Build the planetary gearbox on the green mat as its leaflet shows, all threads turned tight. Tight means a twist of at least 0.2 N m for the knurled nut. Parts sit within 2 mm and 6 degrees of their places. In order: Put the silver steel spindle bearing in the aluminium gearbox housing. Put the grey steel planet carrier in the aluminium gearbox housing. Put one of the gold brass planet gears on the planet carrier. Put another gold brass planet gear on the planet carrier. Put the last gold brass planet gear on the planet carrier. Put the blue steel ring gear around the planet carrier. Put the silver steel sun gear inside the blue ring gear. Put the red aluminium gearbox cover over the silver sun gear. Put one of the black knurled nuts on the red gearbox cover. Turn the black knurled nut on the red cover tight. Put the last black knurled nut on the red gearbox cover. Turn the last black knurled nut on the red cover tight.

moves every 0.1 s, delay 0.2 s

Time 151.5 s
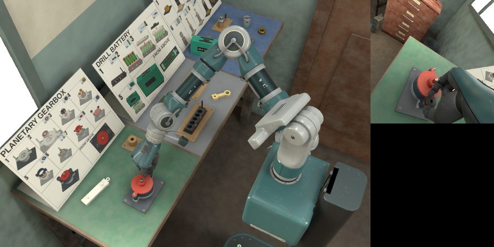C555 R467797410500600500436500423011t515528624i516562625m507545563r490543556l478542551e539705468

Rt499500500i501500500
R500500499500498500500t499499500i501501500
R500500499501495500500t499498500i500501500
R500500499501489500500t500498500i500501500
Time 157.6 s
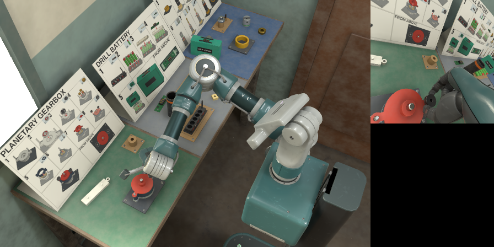C555 R467797410499600500476500597010t515529624i515564625m506544564r490541557l479540552e516721454

R502500497499553499500i501484495r500502499l500501499e488498476
R502499497499553499500
R501500497499553499500
R501500497499553500500
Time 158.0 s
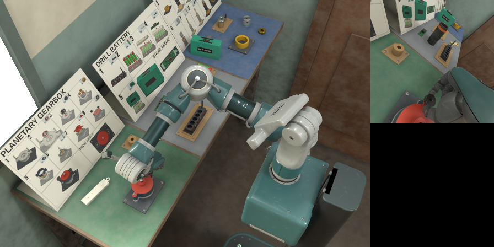C555 R467797410499600501552500586010t516529624i515564625m506545562r490543556l478541551e509720442

R501500497499552500500
R501500497499552500500
R500500497499553501500e507508517
R500500497499553501500
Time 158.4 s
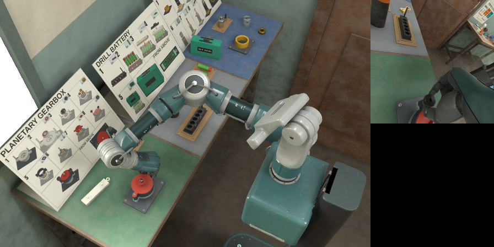C555 R467797410500600501597499525010t517529624i515564625m506545562r490543556l478542551e508727442

R500500498499553501500t498514496i503483494
R500500498499552500500
R500499498499552500500
R500499498499553501500
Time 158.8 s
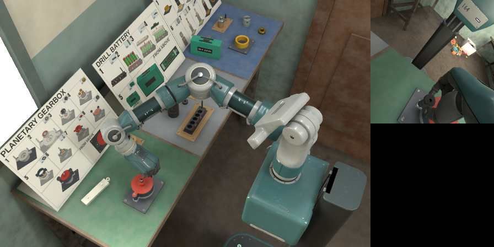C555 R467797410500600501586500448011t517528624i515563625m506545562r490543556l478542551e513729452

R500500498499553501500
R500499499499552501500
R499499499499552500500t499516495i502485495
R499500498499552500500
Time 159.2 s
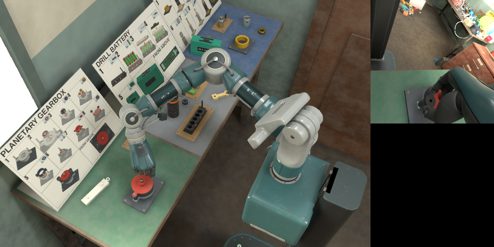C555 R467797410500600501525501403011t515528624i516562625m506545562r490543556l478542551e525728467

R499500498500552501500t501514496i502487496
R499499498500548501500t502513497i502488497
R499499498499529501500t502514496i501486496
R499499499499511501500t503516496i502485495
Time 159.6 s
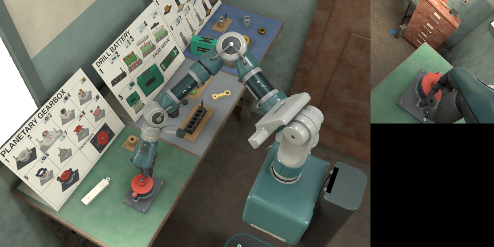C555 R468798410501600501451501413011t513528624i516563625m506545562r490543556l478542551e537716473

Rt503515496i501488496
Rt502516496i502487496
Rt501513497i501489497
R500500499500499500500t500504499i500496499
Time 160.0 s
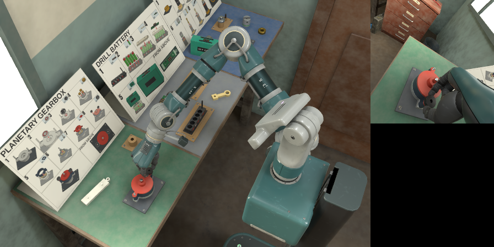C555 R467797410500600500436500423011t514527624i516562625m506545562r490543556l478542551e539706469

Rt500499500i501500500
R500500499500498500500t500498500i500501500
R500500499501498500500t500498500i500501500
R500500499501495500500t500498500i500502500
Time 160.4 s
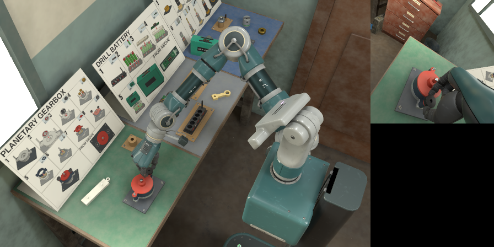C555 R467797410500600500437500423013t514526624i516564626m506545562r490543556l478542551e539707470

R500500498500489500500t500497500i500503500
R500500499500473500500t500498500
R501500499501457500500i500504500m500499504r500499502l500499501
R500500499501449500500t501500500m500498507r500498506l501498505
